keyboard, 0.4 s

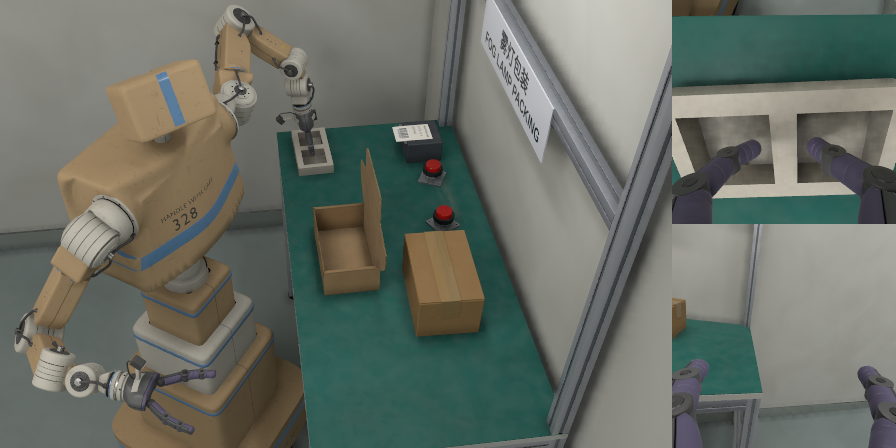R -285 1325 872, 98 7 -17, -15 -15 -98, 126, tips 0 -74 146, 0 74 147. L -90 1507 1925, 13 99 1, -15 1 99, 39, tips 0 28 146, 0 -28 147. Base. Camera 2340, 0 69 72, 100 1 0

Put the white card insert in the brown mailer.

L> d1 f5 s1 x14 thumb 0 -4 -1 index 0 5 -2
